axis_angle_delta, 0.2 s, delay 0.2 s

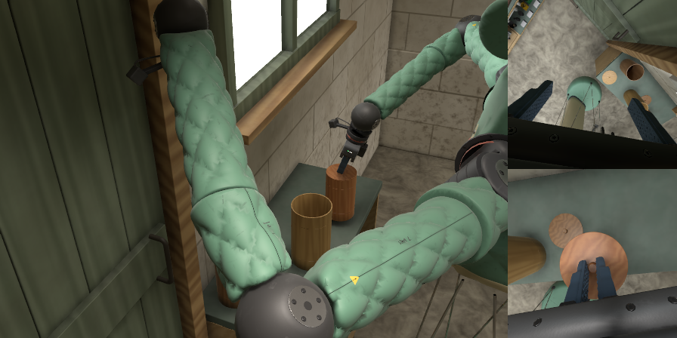R 557 -288 207, 30 5 -95, 17 -98 0, 13. L 566 457 718, 0 0 -100, 58 -81 0, 110. Camera 23 1156 1220, 43 -71 -55, -87 -49 -4

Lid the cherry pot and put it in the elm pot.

right position: 2.0 3.7 9.3; rotation: -0.06 -0.26 -0.96 1.5; gripper: 0.0
left position: -0.2 0.1 0.0; rotation: -0.73 -0.67 -0.13 0.1
